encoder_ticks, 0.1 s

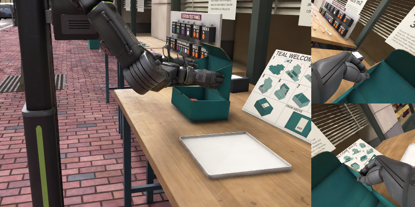R joints 30 35 -69 105 138 70 -5, 560 -115 980, 85 48 -21, 50 -87 1, 0, tips 14 34 105, 18 46 107, 3 46 105, -10 44 103, -23 44 92. L joints 29 36 -68 106 138 70 -5, 558 123 982, 85 -48 -21, -49 -87 -1, 0, tips 14 -32 105, 17 -45 105, 3 -45 106, -10 -43 102, -23 -43 91. Torso joints 823. Base. Camera 22 -1236 1236, 24 93 -29, 97 -24 1
2385,2447,1264,3239,3621,2844,1988,0,14,34,105,18,46,107,3,46,105,-10,44,103,-23,44,92,2373,2459,1278,3251,3619,2841,1986,0,14,-32,105,17,-45,105,3,-45,106,-10,-43,102,-23,-43,91,823,0,0,2048

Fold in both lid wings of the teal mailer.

2338,2379,1303,3218,3576,2885,1960,0,14,51,98,17,33,102,3,43,104,-10,42,102,-23,44,92,2329,2384,1318,3226,3578,2891,1952,0,14,-48,99,17,-38,101,4,-36,102,-11,-43,102,-23,-43,91,823,0,0,2048
